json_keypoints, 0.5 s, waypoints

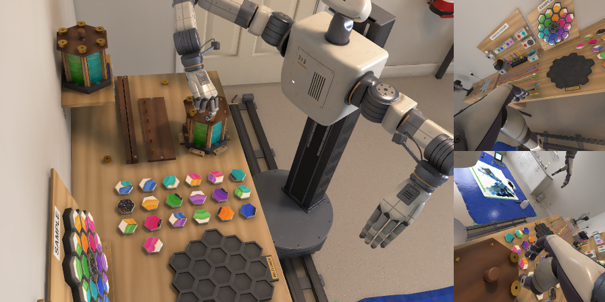R 461 -133 193, 12 3 -99, 1 100 3, 36, tips 15 21 124, 24 72 125, 7 72 125, -10 40 66, -22 39 60. L 429 499 308, 0 0 -100, -100 0 0, 96, tips 15 12 123, 21 -106 124, 4 -106 125, -13 -107 122, -28 -104 102. Base. Camera 1175 665 1197, -49 -46 -74, -76 64 11
{"right": {"points": [447.1, -136.1, 311.9, 460.8, -161.0, 192.0, 461.4, -104.9, 193.5], "thumb": [15.1, 21.2, 123.8], "index": [23.5, 72.2, 125.1], "middle": [6.6, 72.4, 125.0], "ring": [-10.0, 40.3, 65.9], "little": [-21.7, 39.0, 59.9]}, "left": {"points": [428.8, 498.7, 428.2, 370.8, 498.7, 308.2, 486.8, 498.7, 308.2], "thumb": [15.1, 12.0, 123.1], "index": [21.1, -105.7, 124.2], "middle": [4.0, -106.2, 125.3], "ring": [-12.5, -106.9, 121.5], "little": [-28.1, -104.4, 102.2]}, "base": [0.0, 0.0, 0.000]}

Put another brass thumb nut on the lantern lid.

{"right": {"points": [532.8, -164.5, 295.6, 523.2, -189.6, 175.4, 560.7, -148.5, 176.7], "thumb": [14.9, 21.2, 123.8], "index": [23.5, 72.7, 125.1], "ring": [-10.0, 40.3, 65.8], "little": [-21.0, 39.1, 59.1]}, "left": {"points": [429.3, 498.9, 427.8, 371.2, 498.9, 307.8, 487.2, 498.8, 307.7]}, "base": [-0.1, 0.0, 0.000]}
